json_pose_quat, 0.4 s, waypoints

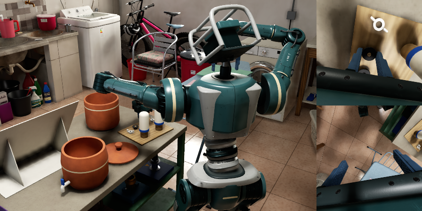R 332 -119 359, 0 0 -100, 0 100 0, 110. L 458 277 30, 5 -7 -100, -80 -60 0, 33. Base. Camera -1153 465 865, 90 -15 -41, -16 -99 0
{"right": {"position": [0.332, -0.119, 0.359], "rotation": [0.000, 0.000, 1.000, 0.001], "gripper": 0.110}, "left": {"position": [0.458, 0.277, 0.030], "rotation": [0.020, 0.894, -0.446, 0.039], "gripper": 0.033}, "base": [0.000, 0.000, 0.000]}

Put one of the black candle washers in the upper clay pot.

{"left": {"position": [0.479, 0.332, 0.166], "rotation": [0.019, 0.908, -0.417, 0.040], "gripper": 0.030}}
